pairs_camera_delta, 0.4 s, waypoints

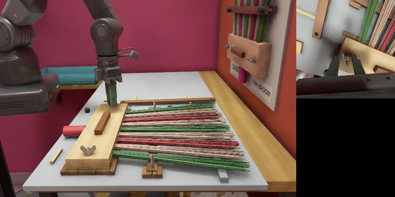R -120 7 817, 4 94 34, 42 29 -86, 31. Base. Camera 349, -4 -94 -34

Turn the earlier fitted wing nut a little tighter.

position x=+0 y=+0 z=+0 grip=-28 | base forward=+0 left=+0 turn_left=+0.0
